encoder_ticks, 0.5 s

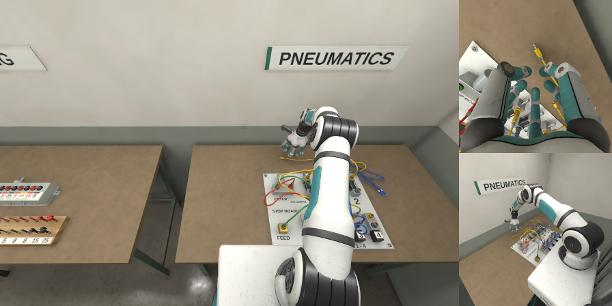R joints 16 66 61 8 55 73, 723 -161 100, 0 12 -99, -7 -99 -12, 33, tips 0 -24 147, 23 -8 147, 14 20 147, -14 20 146, -23 -8 147. Torso joints 842. Base. Camera 22 186 933, 64 0 -77, 0 -100 0
2232,2804,2737,2140,2672,2877,33,0,-24,147,23,-8,147,14,20,147,-14,20,146,-23,-8,147,842,0,0,2048

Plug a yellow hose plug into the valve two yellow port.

2231,2812,2734,2143,2663,2887,33,0,-24,147,23,-7,147,14,19,147,-14,19,146,-23,-8,147,842,0,0,2048
